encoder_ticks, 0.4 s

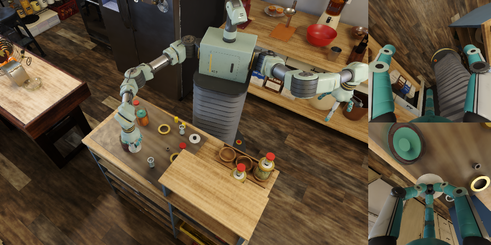R joints 83 36 -76 62 120 -118 -26, 622 -317 144, 0 0 -100, -1 100 0, 15, tips 0 -15 146, 15 9 146, -13 7 146. L joints 115 21 77 114 -82 -101 60, 163 586 281, 0 0 -100, 96 -27 0, 142, tips 0 82 147, 71 -41 147, -71 -41 147. Torso joints 384. Base. Camera 1181 175 1221, -58 -22 -79, -34 94 -1
2997,2454,1180,2749,3414,707,1750,15,0,-15,146,15,9,146,-13,7,146,3362,2282,2922,3341,1119,896,2732,142,0,82,147,71,-41,147,-71,-41,147,384,0,0,2048

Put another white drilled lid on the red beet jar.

2998,2547,1206,2830,3451,657,1632,1,0,-4,141,0,0,138,2,-1,137,3361,2281,2922,3341,1119,896,2732,142,0,82,147,71,-41,147,-71,-41,147,384,0,0,2048
